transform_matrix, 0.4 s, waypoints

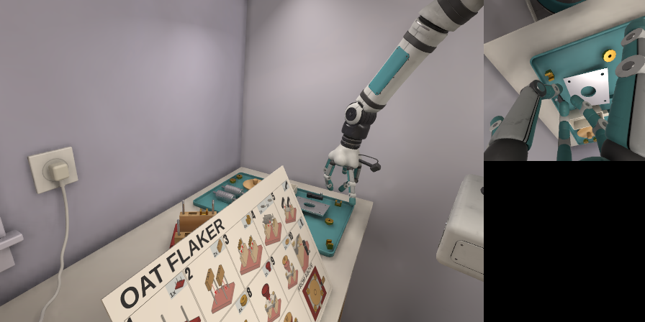R 477 -108 868, 12 3 -99, 87 48 12, 21, tips 0 -18 147, 113 -36 129, 11 15 147, -11 15 147, -113 -37 129. Base. Camera 166 722 1259, 62 -70 -36, -73 -68 4
matrix: -0.484 0.866 0.121 0.477 0.874 0.485 0.028 -0.108 -0.034 0.120 -0.992 0.868; gripper: 0.021; thumb: 0.000 -0.018 0.147; index: 0.113 -0.036 0.129; middle: 0.011 0.015 0.147; ring: -0.011 0.015 0.147; little: -0.113 -0.037 0.129
base: 0.000 0.000 0.000

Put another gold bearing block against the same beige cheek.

matrix: -0.860 0.501 0.094 0.472 0.502 0.865 -0.021 -0.119 -0.092 0.029 -0.995 0.863; ring: -0.011 0.016 0.147; little: -0.113 -0.036 0.129
